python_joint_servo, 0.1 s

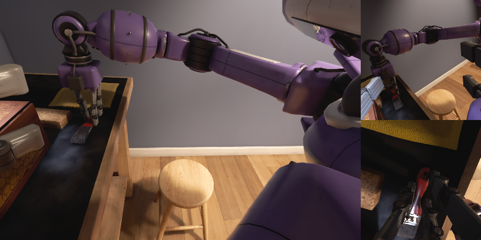R joints 120 37 -66 66 -94 98 101, 700 31 907, 0 0 -100, -71 -70 0, 20. L joints 24 72 46 117 -33 69 -44, 449 235 1155, 21 -97 -11, -98 -21 1, 128. Torso joints 310. Camera 202 250 1251, 47 -67 -58, -78 -62 9
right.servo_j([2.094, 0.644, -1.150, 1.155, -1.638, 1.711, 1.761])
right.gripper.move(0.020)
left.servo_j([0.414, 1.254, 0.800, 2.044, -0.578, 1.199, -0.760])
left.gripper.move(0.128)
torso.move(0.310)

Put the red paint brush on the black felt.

right.servo_j([2.088, 0.642, -1.152, 1.155, -1.641, 1.706, 1.761])
right.gripper.move(0.045)
